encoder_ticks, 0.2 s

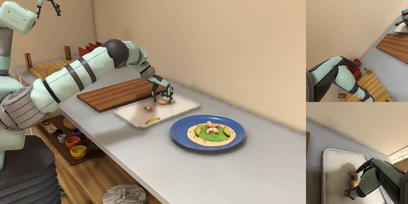R joints 129 40 -115 76 -121 94 -97, 673 -146 22, 0 0 -100, 63 -78 0, 35, tips 13 7 105, 12 71 105, 6 37 62. L joints 45 135 9 93 158 -102 52, 425 368 346, 0 0 -100, -100 0 0, 81, tips 13 10 103, 18 -89 104, 3 -90 105. Torso joints 117. Base. Camera -76 -1178 552, 52 76 -39, 82 -58 -5
3520,2504,743,2913,675,3112,947,35,13,7,105,12,71,105,6,37,62,2560,3585,2149,3103,3851,890,2634,81,13,10,103,18,-89,104,3,-90,105,117,0,0,2048

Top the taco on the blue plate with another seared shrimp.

3511,2501,743,2913,672,3106,955,34,13,7,105,12,71,105,6,37,62,2559,3585,2149,3103,3851,891,2634,81,13,10,103,18,-89,104,3,-90,105,117,0,0,2048
